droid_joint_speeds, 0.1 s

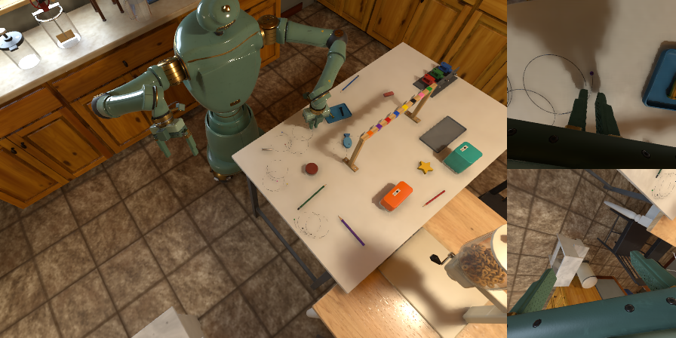R joints 135 70 -89 111 -126 115 -134, 511 -362 310, 48 -1 -87, 61 73 33, 110. L joints 102 50 -99 105 117 -97 71, 508 244 26, 0 0 -100, 24 97 0, 13. Torso joints 232. Base. Camera 1116 -352 1153, -43 18 -88, 49 87 -6

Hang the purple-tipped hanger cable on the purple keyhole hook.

[0.00, 0.00, 0.00, 0.00, 0.00, 0.00, 0.00, 0.00, -0.10, 0.05, -0.01, 0.06, -0.14, 0.09, 0.00, 0.88, 0.000, 0.000, 0.000, 0.00]
